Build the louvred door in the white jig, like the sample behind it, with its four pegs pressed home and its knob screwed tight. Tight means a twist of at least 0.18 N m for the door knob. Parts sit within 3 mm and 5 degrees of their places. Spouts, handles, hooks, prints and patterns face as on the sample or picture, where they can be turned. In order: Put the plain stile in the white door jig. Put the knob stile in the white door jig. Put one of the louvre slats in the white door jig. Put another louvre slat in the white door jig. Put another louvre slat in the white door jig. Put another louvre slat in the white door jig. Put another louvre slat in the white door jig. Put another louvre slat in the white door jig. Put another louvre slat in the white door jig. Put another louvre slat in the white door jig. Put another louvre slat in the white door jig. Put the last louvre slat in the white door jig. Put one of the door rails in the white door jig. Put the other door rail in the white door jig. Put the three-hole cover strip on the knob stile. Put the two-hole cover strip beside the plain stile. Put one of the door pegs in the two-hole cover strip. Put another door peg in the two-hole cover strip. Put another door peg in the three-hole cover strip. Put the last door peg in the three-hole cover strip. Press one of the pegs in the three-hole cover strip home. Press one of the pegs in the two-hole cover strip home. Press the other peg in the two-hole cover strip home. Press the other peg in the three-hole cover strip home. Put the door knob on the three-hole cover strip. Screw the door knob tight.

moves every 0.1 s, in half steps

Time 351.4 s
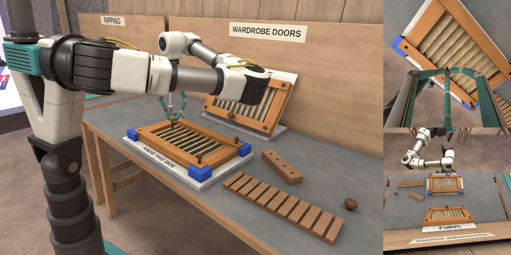C525 R472604487499600500584501446014t500488700i512508700m489507700e530549423

R348498575e439484650
R353498571
R365498567500500502500
R388498552e436488597
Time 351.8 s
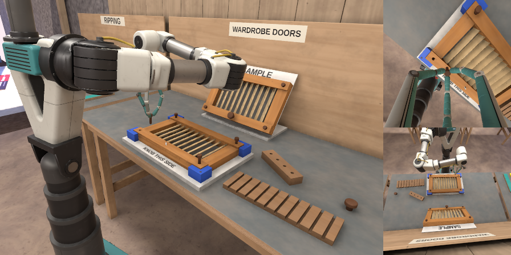C525 R448604499499600500584501446014t500488700i512508700m489507700e519547448

R414498538e453472569
R448496523
hold
hold
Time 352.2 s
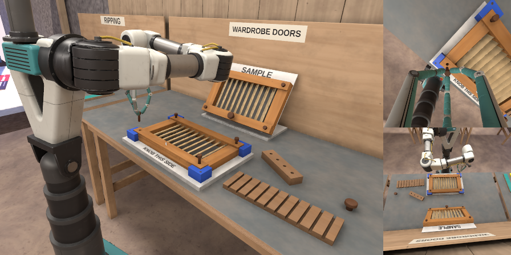C525 R437604504499600500584501446014t500488700i512508700m489507700e512544457

hold
hold
R498514498500500498500
R498532498
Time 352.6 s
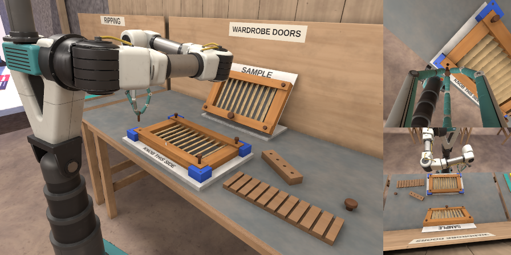C525 R437604504498600500584502446014t500488700i512508700m489507700e512544457

R498544500497500496500
R498546500
R498538500
R496530499
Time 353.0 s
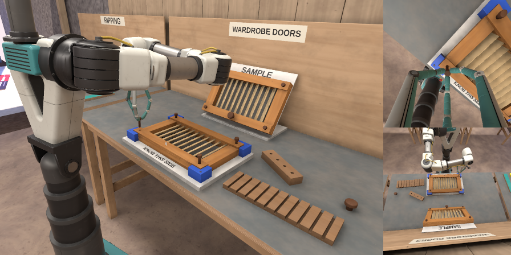C525 R437611504500600499584500446014t500488700i512508700m489507700e512547457

R498522498
R498518500
R496516501
R496514501
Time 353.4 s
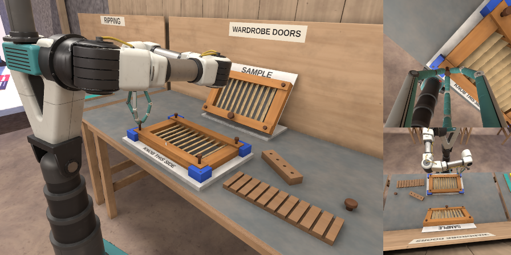C525 R437615504500600499584500446014t500488700i512508700m489507700e512549457

R496514501
R498514500
hold
R498504498
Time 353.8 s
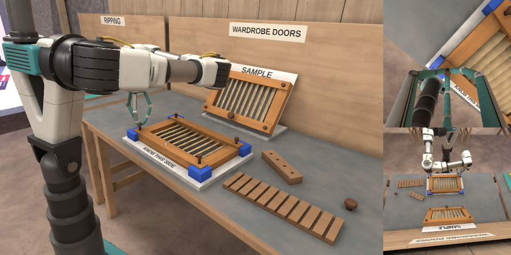C525 R437617504500600499584500446014t500488700i512508700m489507700e511550457

hold
hold
Rt500497499i504502500m496502500
Ri503502499m497502499
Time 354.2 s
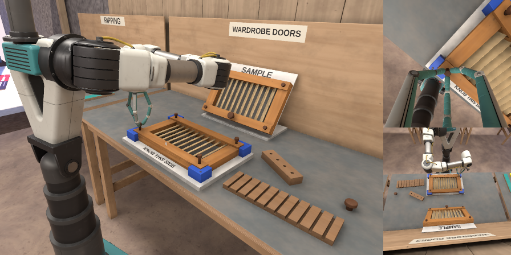C525 R437617504500600499584500446015t500488699i513508700m488508700e511550457

Ri503502499m497502499
Rt500495500i503502500m497502500
Rt500494501i502501501
hold
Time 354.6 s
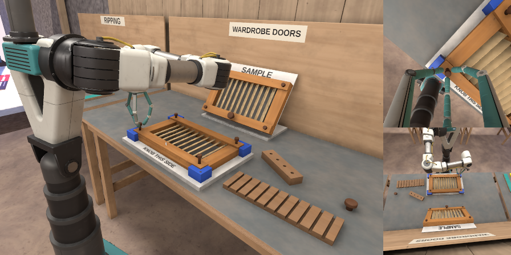C525 R437618504500600499584500446024t500483699i516510699m484510699e511550457

Rm499500500
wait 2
R498486498
R498474498502500498500
R496474499
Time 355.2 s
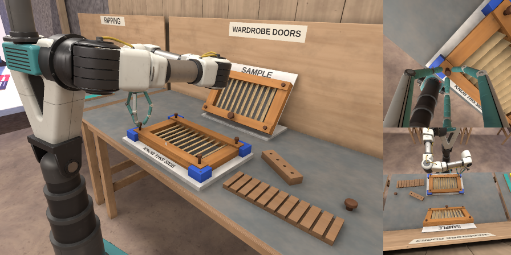C525 R437616504500600499584500446027t500480700i517510700m483510699e512550457

R496482499
hold
hold
hold
Rt500502501i497497501m503498501
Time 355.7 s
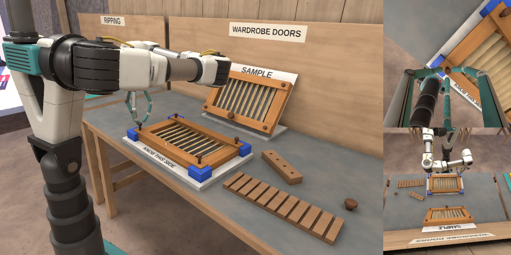C525 R437614504500600499584499446027t500480700i517510700m483510699e511548457

Rt500504500i494496498m506496499
Rt500505500i493495498
Rt500506499i493496498m507496498
Rt500505499i494497498m506497498
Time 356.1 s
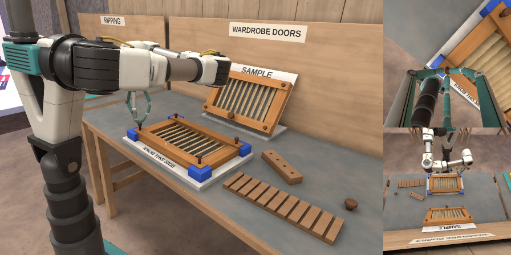C525 R437614504500600499584499446015t500484700i510506698m489506699e511548457

Rt500506499i494497498m506497498
Rt500505500i495497499m505497499
Rt500505499i496497499m504497499
Rt500505499i495497499m505497499
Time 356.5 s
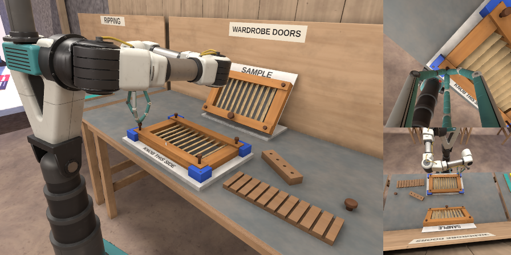C525 R437614504500600499584499446000t500493699i505502697m495502697e511548457

Rt500506499m505498499
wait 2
Rt500505498
Rm505497498
R498502498
R500510498
R502516498
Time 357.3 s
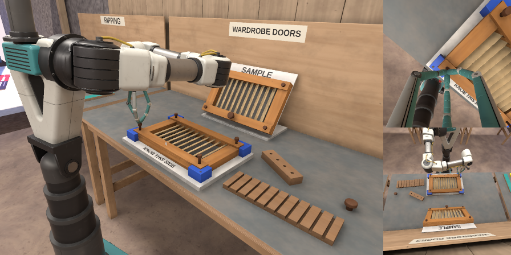C525 R437615504500600499584499446000t500494699i505503698m495503698e511549457

R500520498
R500522500
R498526500500500500500
R498524500
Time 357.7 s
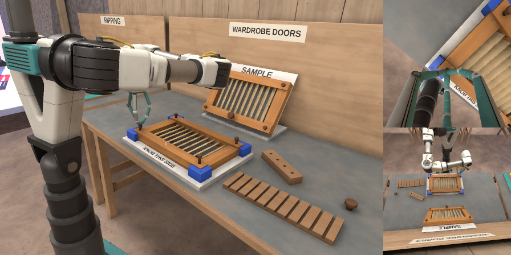C525 R438617504500600500584500446000t500494699i505503698m495503697e512550456

R498528498t500507498m504498499
R498532498500500500500
R498534500i497498499
R500530500
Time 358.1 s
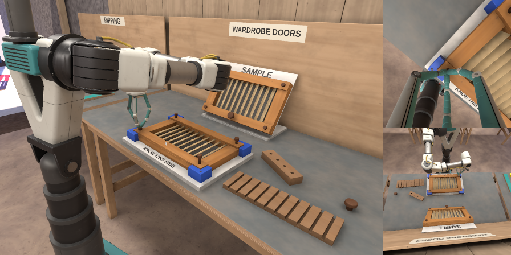C525 R437621504500600500584500446000t500495699i504503697m495503697e512552456

R500530500
R502530500t500505498m503499499
hold
hold
hold
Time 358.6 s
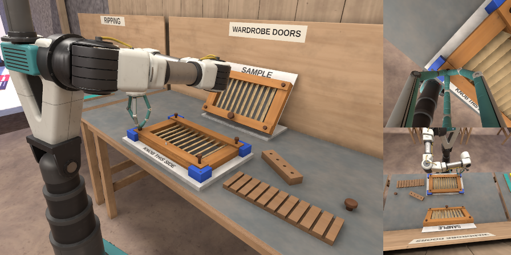C525 R437621504500600501584501446000t500495698i504504696m494503696e512552456

R502508500
R502488500m502499500
R502454502t500503499
R507424505
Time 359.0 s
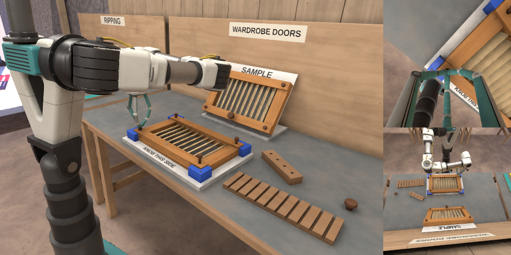C525 R437620504500600500584500446000t500495698i505503697m494504697e512552456

R530414528
R559432557
R589460586
R607480600
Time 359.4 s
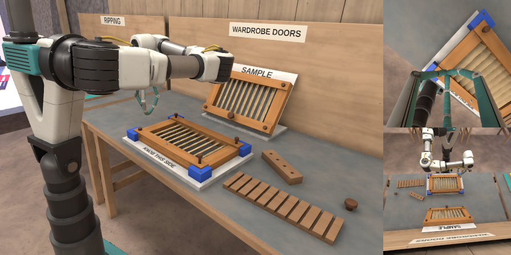C525 R447608514500600500584500446000t500495698i505503697m494504697e513545456

R614492605
R614496605
R609500602
R601502593
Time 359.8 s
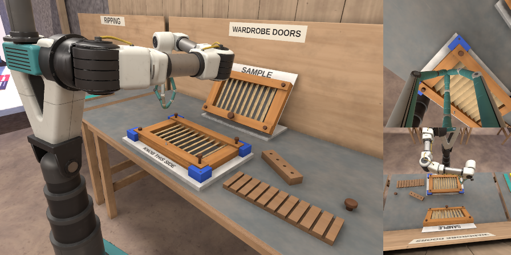C525 R464607529500600499584500446000t500495698i505503697m494504697e513542456

R579506574
R556512552
R528510529
R513506514
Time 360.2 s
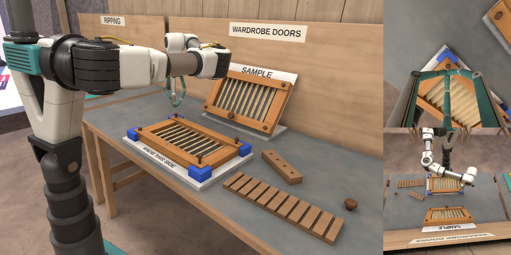C525 R475609539500600499584500446000t500495698i505503697m494504697e511542459

hold
hold
hold
R496514499
R498532498
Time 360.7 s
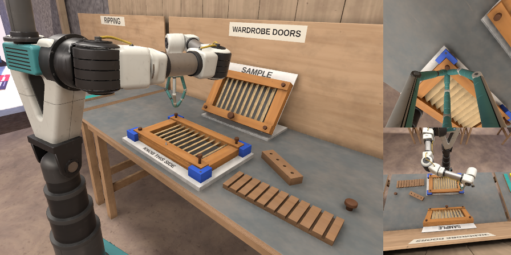C525 R476610540500600500584500446000t500495698i505503697m494504697e511542459

R498542498
R498542500
R498536498
R496530499
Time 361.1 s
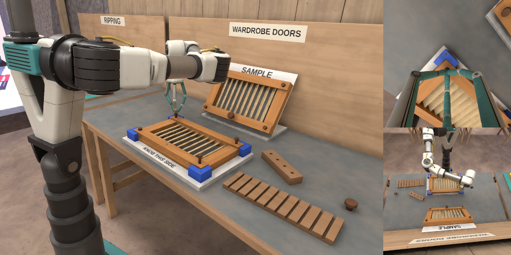C525 R476617540500600500584500446000t500495698i505503697m494504697e511546458

R496524499
R496524499
R498530498t500502500
R500534498
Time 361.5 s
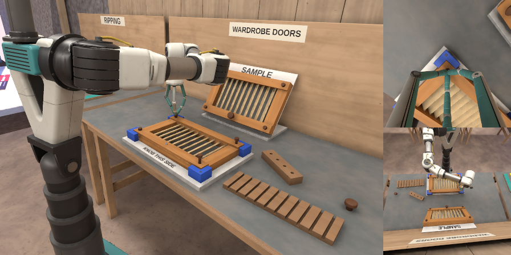C525 R475619540500600500584500446000t500495698i504504697m494504697e511547458

R500532498
R499530496
R499530496
Ri498497499
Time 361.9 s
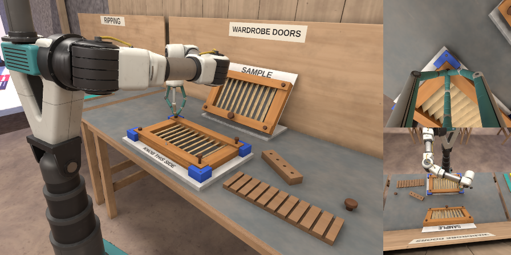C525 R475621540500600501584501446000t500496697i504505697m494505697e511548458

hold
hold
R499510496m502498500
R499488496t500500501
R501454496
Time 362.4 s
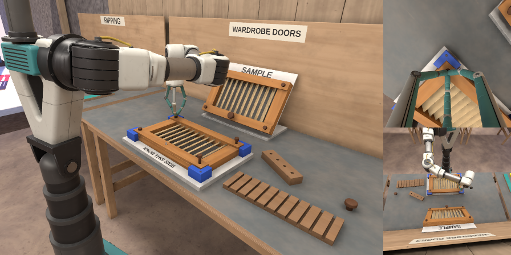C525 R475621540500600501584501446000t500496697i505505697m494505697e510548458

R506424489
R529414463t500502499
R557432431
R586460402
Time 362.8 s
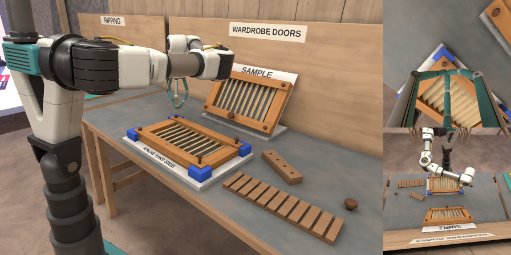C525 R478611538500600500584500446000t500495698i505504697m494504697e515542454

R602480389
R606492382
R606496380
R606498380
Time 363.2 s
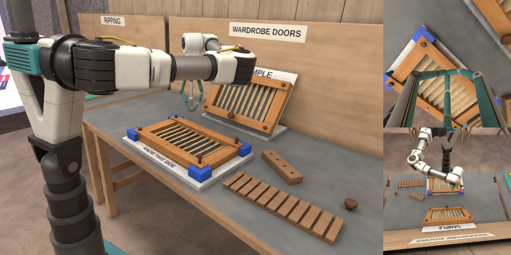C525 R497608518500600501584500446000t500495698i505504697m494504697e527542434

R606498380
R606498380
R606498382
R608498381
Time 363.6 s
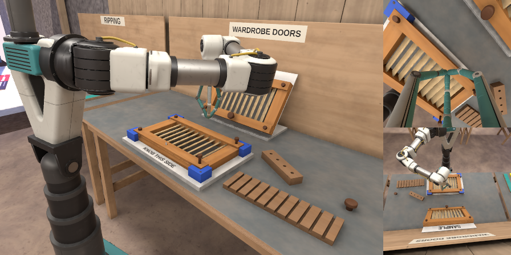C525 R512608501500600501584500446000t500495698i505504697m494504697e534541412

R606498382
R601498387e505486374
R593500395
R573506417
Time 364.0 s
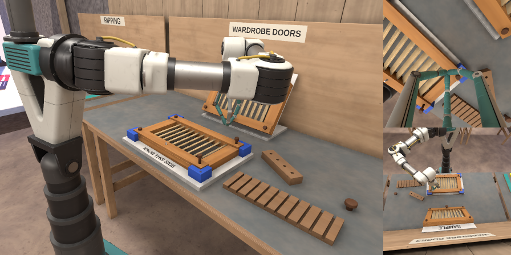C525 R532608480500600500584500446000t500495698i505504697m494504697e536539391

R551510442
R526510468
R511504485
hold
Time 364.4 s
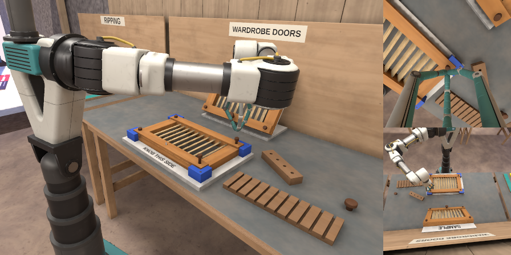C525 R539609473500600500584500446000t500495698i505504697m494504697e535539384

hold
hold
R496516501
R496532501
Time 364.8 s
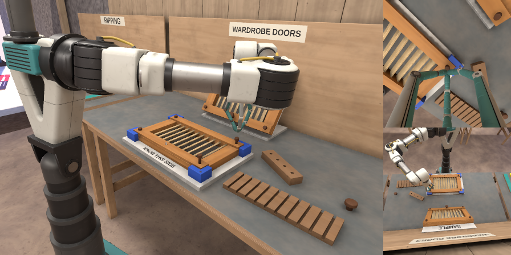C525 R539611473500600500584500446000t500495698i505504697m494504697e535539384

R498540500
R498538500
R498530500
R496526499
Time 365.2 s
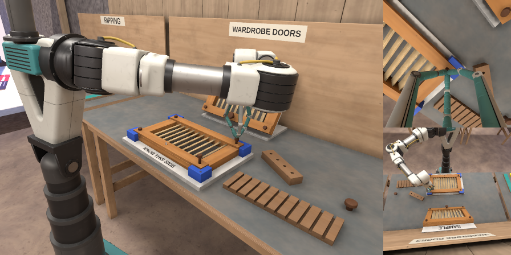C525 R539616473500600500584500446000t500495698i505504697m494504697e535541384

R496524499
R498526498
R498532498t500502500i498499500
R499538496m501500500
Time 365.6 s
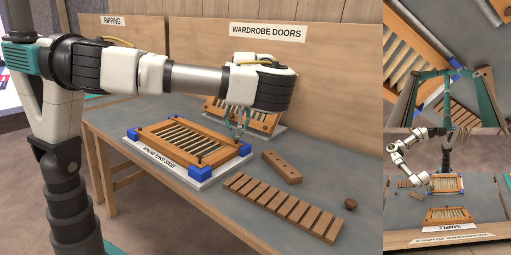C525 R539620473500600500584500446000t500494698i505503697m494504697e535542384

R499536496t500501500
R499530496
R499528496
hold
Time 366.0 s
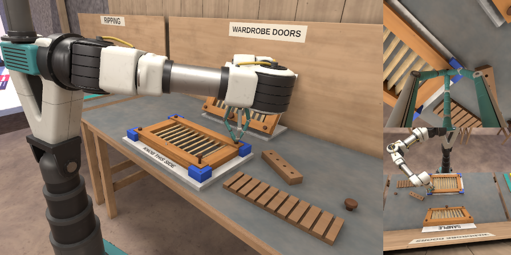C525 R539621473500600501584500446000t500494698i505504696m494504696e535543384

hold
hold
R499506494
R499484494
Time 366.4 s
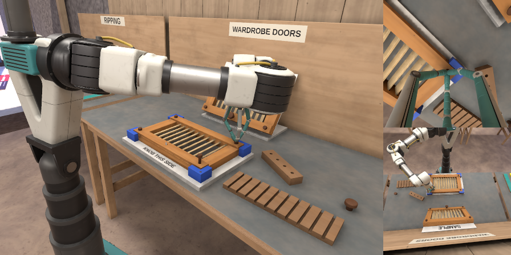C525 R539621473500600500584500446000t500494698i505503696m494504696e535543385

R499450494
R492418491
R465406470
R435420444
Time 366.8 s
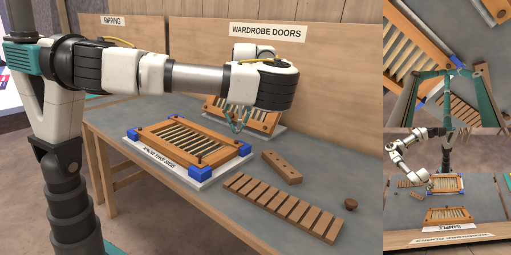C525 R537610471500600500584500446000t500494698i505504697m494504697e535540383

R407450415
R389472398
R381488390500500500500
R379496388
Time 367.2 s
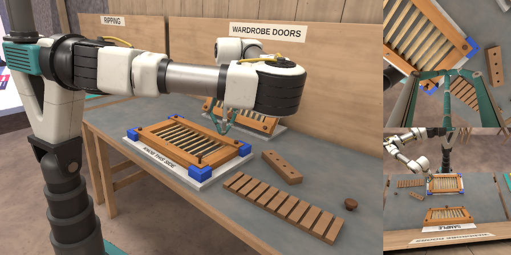C525 R520606455501600501584499446000t500494698i505504697m494504697e532537369

R382498394
R390500402
R412506422
R439512443
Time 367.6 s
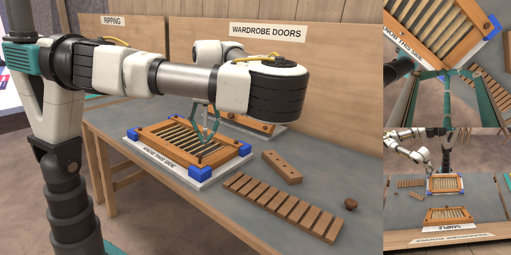C525 R504606439501600501584500446000t500494698i505504697m494504697e527535355

R465512468
hold
hold
hold
hold
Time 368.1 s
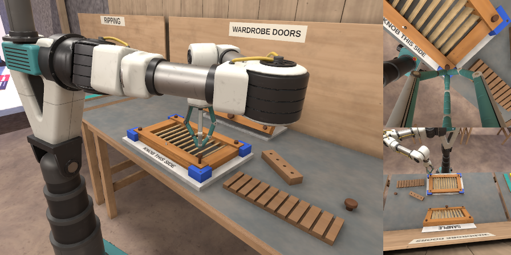C525 R501608437500600500584500446000t500494698i505504697m494504697e526534352

R498514502498502500500
R499532504
R498540502
R498538500
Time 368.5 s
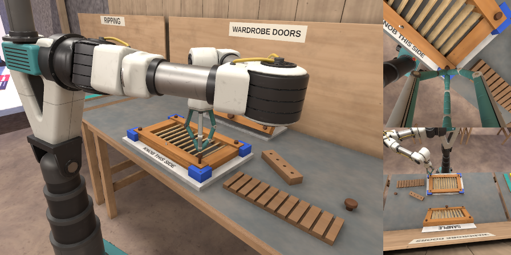C525 R501612437500600499584500445000t500494698i505504697m494504697e527535353

R496530499
R496526499
R498522500
R500526498
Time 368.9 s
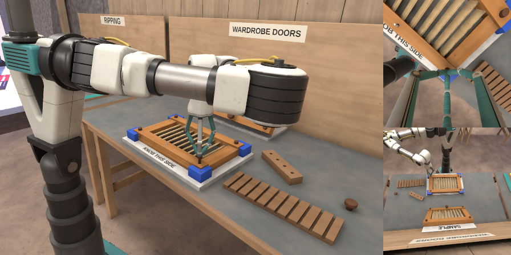C525 R501616437500600500584500445000t500494698i505504697m494504697e527536353

R497526496
R497528496
R499532496
R501538496
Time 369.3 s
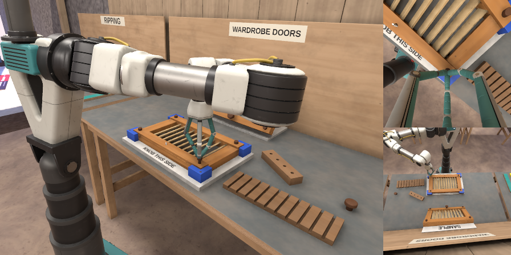C525 R501618437500600500584500445000t500495697i504505696m493505697e527536353

R501544494i499498500
R502536498i500499500
Rm502499499
Rm502499500
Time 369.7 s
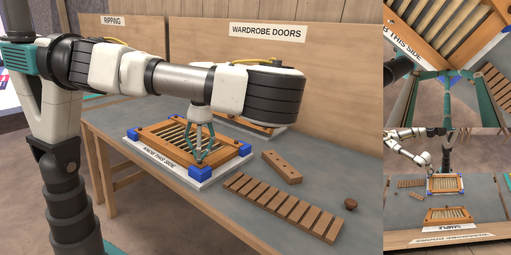C525 R500621437500600500584500445001t500496697i503505696m491506698e527536353

hold
hold
R504508497t500500501i500499501m501499500
R507490496t500501500i500500501m500500499
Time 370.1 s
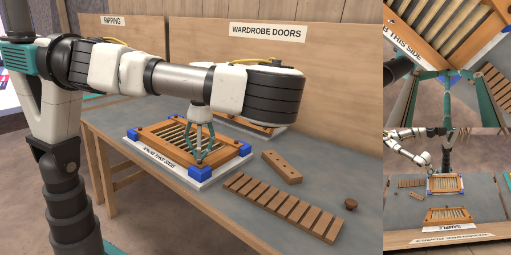C525 R500621437500600500584500445001t500495697i503505696m491505698e527536353

R526474488t500499500i501501500m499501500
R551462479500498500500t500499499i501502499m498502500
R585464466500494500500t500492501i506503501m495503501
R615476454500492500500t500485502i514505502m489506501
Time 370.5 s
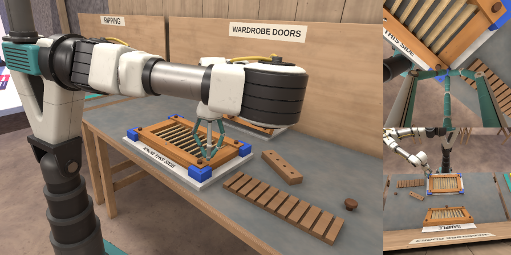C525 R510617433500600500585500447011t500490697i508508697m488508698e524534348

R636488447500490498500t500481502i518507503m486508501
R645494443500490498500t500486501m490505501e464490444
R649496440500490498500t500492501e470496455
R649498440500492498500i503501501e480502472
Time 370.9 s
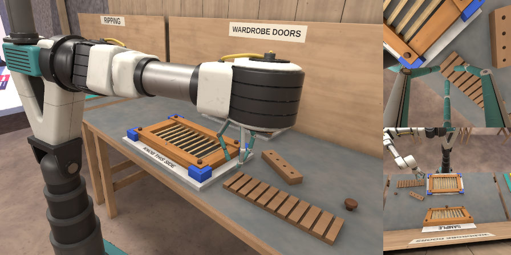C525 R531616426500600500587500451042t500473699i523514699m476514699e518531339

R649496440500490498500e489500484
R649498440500490498500
R649498442500490498500
R647498443500490498500
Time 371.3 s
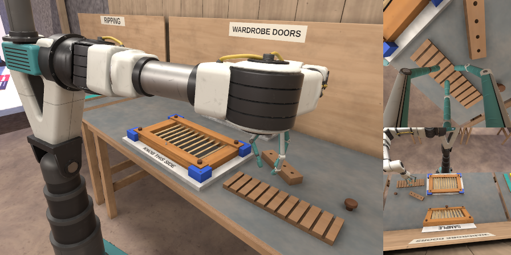C525 R556616417499600499590500456044t500472699i524514700m476514699e517531337

R647496443500490498500
R647496441500490498500
R647498441502490498500
R647498443502490498500
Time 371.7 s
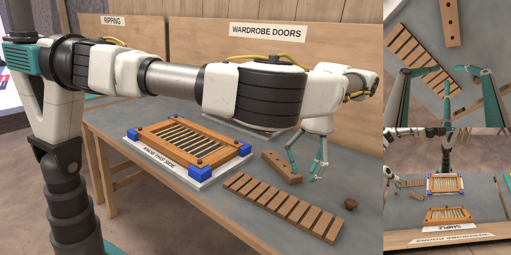C525 R584616406499600500592501461044t500472699i524514700m476514699e521532342

R647498443500490498500
R642502444500492498500
R624518450499492496500
R600534459499494496500
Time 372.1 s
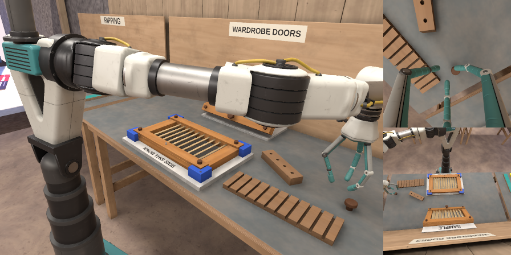C525 R607618398499600500594501466044t500472699i524514700m476514699e527535354

R562548473
R530550488
R507538494
hold
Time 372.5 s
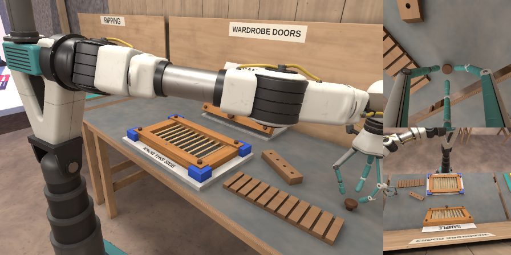C525 R613625396500600500594500467044t500472699i524514700m476514699e530539361

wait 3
R496496501
hold
hold
R494494501
hold
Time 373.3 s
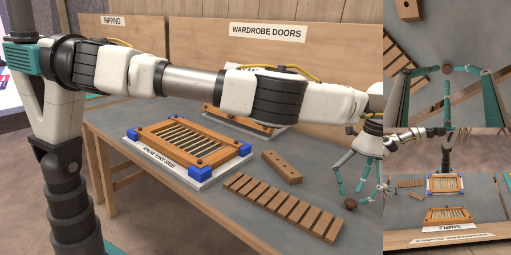C525 R613626396500600500594500467044t500472699i524514700m476514699e530539361

hold
hold
hold
R496510501500498500500
R496526501
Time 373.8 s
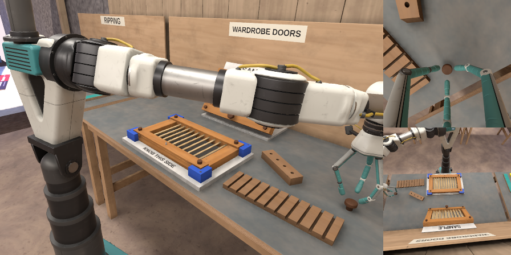C525 R613626396500600500594500467044t500472699i524514700m476514699e530539361

R496538499
R496538499
R496526499
hold
